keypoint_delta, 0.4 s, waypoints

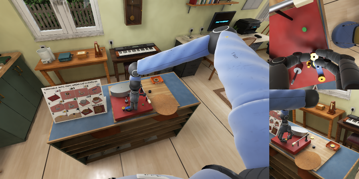R -7 741 526, -4 100 1, -5 1 -100, 11, tips 0 -21 158, 15 13 160, -15 12 160. Base. Head -7 46. Camera 1689, 0 72 69, 100 0 0

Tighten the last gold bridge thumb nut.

R501500500514501483486500519t500511493i500490495m500492495 B500500500
